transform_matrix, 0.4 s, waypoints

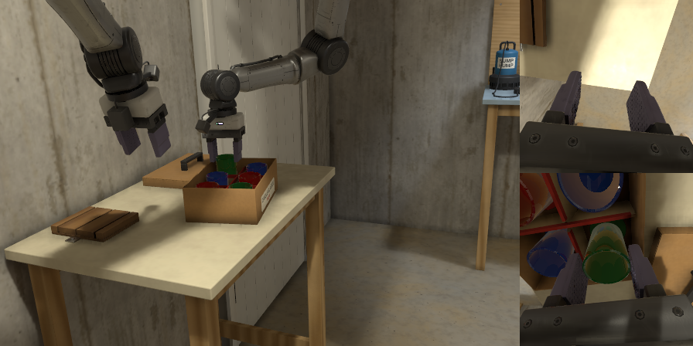R 305 -56 97, -1 1 -100, 97 24 -1, 50. L 258 297 215, 1 -31 -95, -100 -3 0, 55. Base. Camera -323 1009 426, 43 -85 -29, -90 -44 -5
right matrix: -0.236 0.972 -0.010 0.305 0.972 0.236 0.008 -0.056 0.010 -0.008 -1.000 0.097; gripper: 0.050
left matrix: 0.025 -1.000 0.009 0.258 -0.950 -0.026 -0.310 0.297 0.310 -0.001 -0.951 0.215; gripper: 0.055
base: 0.000 0.000 0.000

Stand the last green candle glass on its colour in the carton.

right matrix: -0.236 0.972 -0.008 0.305 0.972 0.236 0.009 -0.056 0.010 -0.005 -1.000 0.075; gripper: 0.065
left matrix: 0.024 -1.000 0.009 0.258 -0.950 -0.026 -0.311 0.297 0.311 -0.001 -0.950 0.214
